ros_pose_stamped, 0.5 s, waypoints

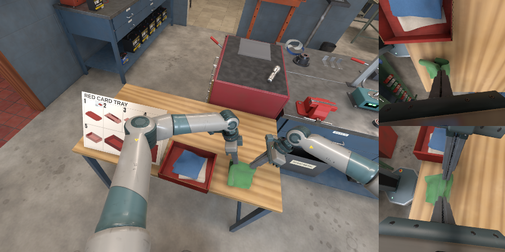R 639 -68 896, -14 33 -93, 99 7 -12, 3. L 637 16 895, -9 -40 -91, 99 5 -12, 2. Base. Camera 167 178 1650, 62 12 -78, 29 -95 8
right_pose: {position: {x: 0.6389, y: -0.0678, z: 0.8955}, orientation: {x: -0.679, y: -0.711, z: -0.072, w: 0.166}}
right_gripper: {position: 0.0026}
left_pose: {position: {x: 0.6367, y: 0.0164, z: 0.8945}, orientation: {x: 0.663, y: 0.718, z: -0.182, w: 0.104}}
left_gripper: {position: 0.0018}
base: {forward: 0.0000, left: 0.0000, turn_left: 0.000}

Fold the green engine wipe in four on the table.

right_pose: {position: {x: 0.7114, y: -0.0660, z: 0.8387}, orientation: {x: -0.686, y: -0.699, z: -0.029, w: 0.200}}
right_gripper: {position: 0.0000}
left_pose: {position: {x: 0.7084, y: 0.0189, z: 0.8376}, orientation: {x: 0.649, y: 0.726, z: -0.221, w: 0.061}}
left_gripper: {position: 0.0000}
base: {forward: -0.0002, left: 0.0000, turn_left: 0.000}
